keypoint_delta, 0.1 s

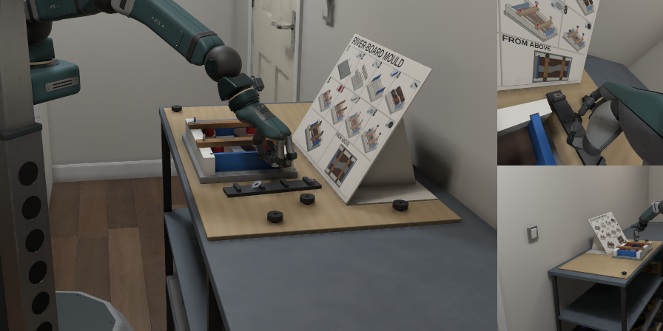R 64 484 1349, 11 99 5, 69 -4 -73, 7, tips 18 30 107, 18 61 109, 6 45 65. Base. Camera 1405, 1 34 94, 100 -2 0

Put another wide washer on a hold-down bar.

R505462539502500494493501506t500502498i501495497m500500500 B500500500
